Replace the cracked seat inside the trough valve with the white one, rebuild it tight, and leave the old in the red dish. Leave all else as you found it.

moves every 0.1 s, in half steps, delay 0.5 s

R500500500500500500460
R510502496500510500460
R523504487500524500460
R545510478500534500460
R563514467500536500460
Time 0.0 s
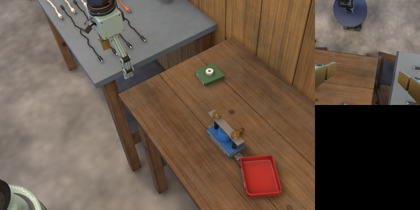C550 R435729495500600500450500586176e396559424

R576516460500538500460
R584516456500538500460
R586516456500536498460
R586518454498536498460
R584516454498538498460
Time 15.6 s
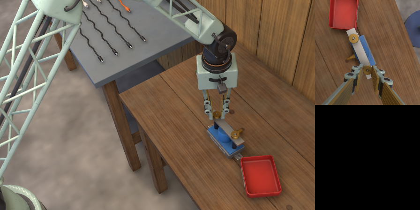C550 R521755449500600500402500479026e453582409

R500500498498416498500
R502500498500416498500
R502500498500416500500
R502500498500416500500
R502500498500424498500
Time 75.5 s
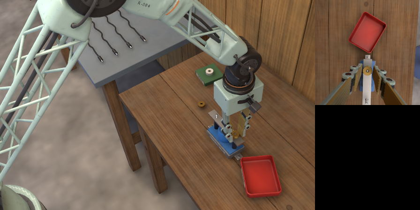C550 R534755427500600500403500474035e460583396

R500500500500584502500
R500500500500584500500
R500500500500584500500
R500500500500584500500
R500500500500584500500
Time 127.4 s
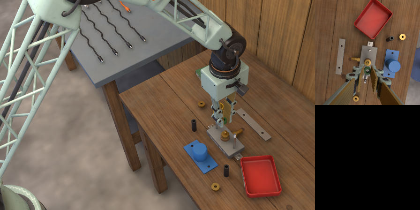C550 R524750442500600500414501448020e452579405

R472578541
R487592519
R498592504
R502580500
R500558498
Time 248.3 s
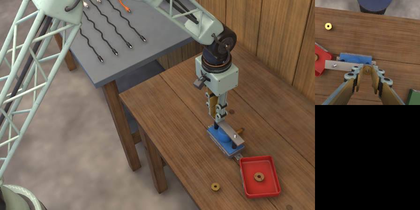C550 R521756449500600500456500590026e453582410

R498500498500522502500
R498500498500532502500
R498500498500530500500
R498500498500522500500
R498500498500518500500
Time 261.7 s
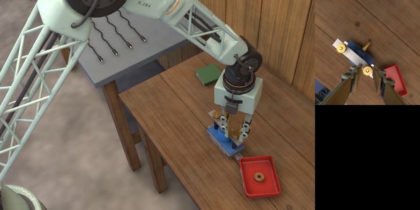C550 R534755427500600500595500468035e461583396

R500500500500416500500
R500500500500416500500
R502500500500416500500
R502500500500416500500
R500500500500416500500
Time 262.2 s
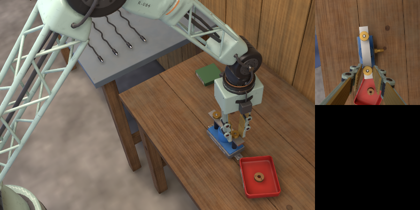C550 R534755427500600500590500543035e461583396

R498500500500416500500
R500500500500416500500
R500500500500416500500
R500500500500416500500
R500500500500416500500
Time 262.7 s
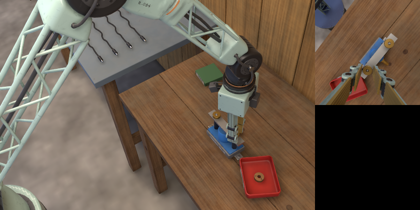C550 R534755427500600500527500596035e461583396

R500500500500416500500
R500500500500416500500
R500500500500418500500
R500500500500416500500
R500500500500416500500
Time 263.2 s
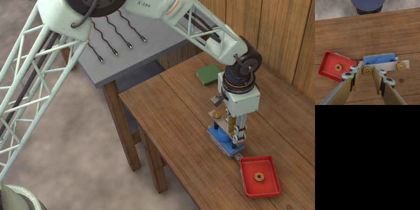C550 R534755427500600500452500588035e461583396

R500500500500416500500
R500500500500416500500
R500500500500416500500
R500500500500416500500
R500500500500416500500
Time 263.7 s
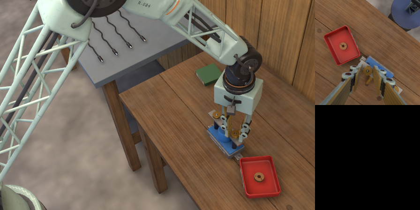C550 R534755427500600500407500537035e461583396

R500500500500416500500
R500500500500416500500
R500500500500418500500
R500500500500418500500
R500500500500416500500
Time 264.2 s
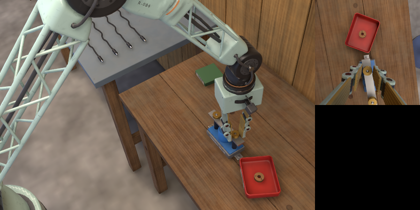C550 R534755427500600500407500462035e461583396

R500500500500416500500
R500500500500424500500
R500500500500454500500
R500500500500484500500
R500500500500498500500
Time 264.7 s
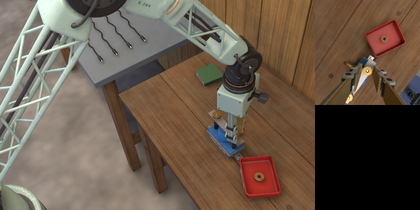C550 R534755427500600500467500406035e461583396

hold
hold
R500500500500500500483
hold
hold
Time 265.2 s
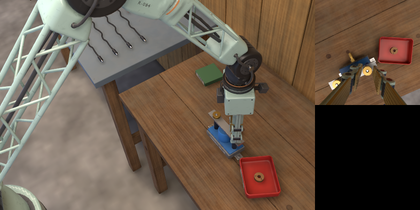C550 R534755427500600500495500400035e461583396

hold
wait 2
R500500500500508500500
R500500500500538500490
R500500500500568500500
R500500500500582500500
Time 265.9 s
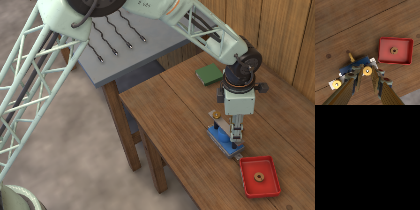C550 R534755427500600500495500400025e461583396

R500500500500584500500
R500500500500584500500
R500500500500584500500
R500500500500584500500
R500500500500584500500
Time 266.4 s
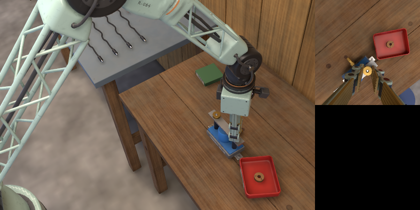C550 R534755427500600500449500414024e461583396

R500500500500584500500
R500500500500584500500
R500500500500584500500
R500500500500584500500
R500500500500584500500
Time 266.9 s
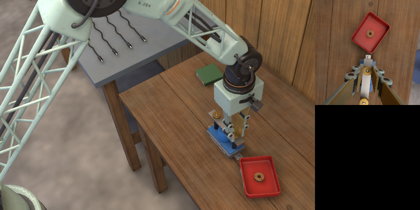C550 R534755427500600500406500467024e461583396

R500500500500584500500
R500500500500584500500
R500500500500584500500
R500500500500584500500
R500500500500584500500
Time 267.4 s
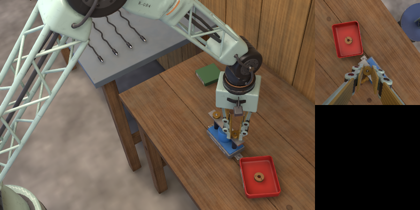C550 R534755427500600500409500541024e461583396

R500500500500584500500
R500500500500584500500
R500500500500584500500
R500500500500584500500
R500500500500584500500
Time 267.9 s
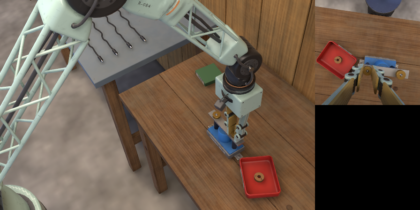C550 R534755427500600500464500593024e461583396

R500500500500584500500
R500500500500584500500
R500500500500586500500
R500500500500586500500
R500500500500584500500
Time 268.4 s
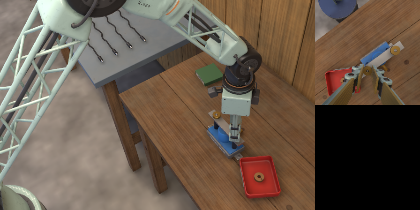C550 R534755427500600500539500592024e461583396

R500500500500582500500
R500500498500584500500
R500500498500584500500
R500500500500584500500
R500500500500584500500
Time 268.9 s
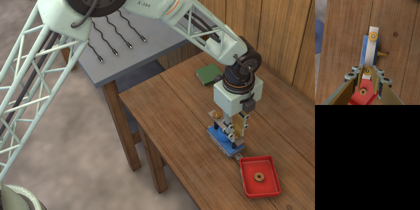C550 R534755427500600500595500532024e461583396

R500500500500584500500
R500500498500584500500
R500500498500568500500
R500500498500536500500
hold
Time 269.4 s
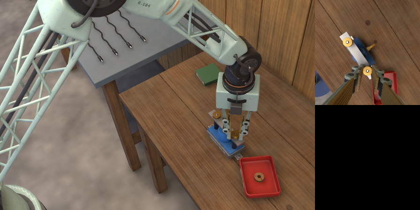C550 R534755427500600500593500464024e461583396

hold
R500500500500500500500
hold
hold
hold
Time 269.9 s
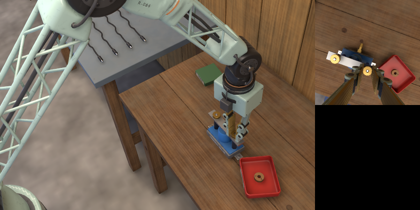C550 R534755427500600500567500426024e461583396

R500500500500500500510
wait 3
R500500500500498500500
R500500500500476500500
R500500500500444500500
R500498498500424500500
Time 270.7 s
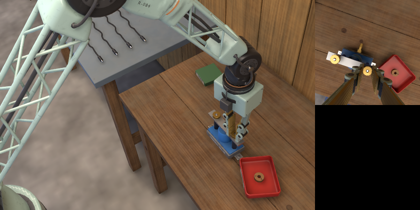C550 R534755427500600500567500425035e461583396

R500498498500418500500
R500500500500416500500
R500502502500416500500
R500500500500416500500
R500498500500416500500
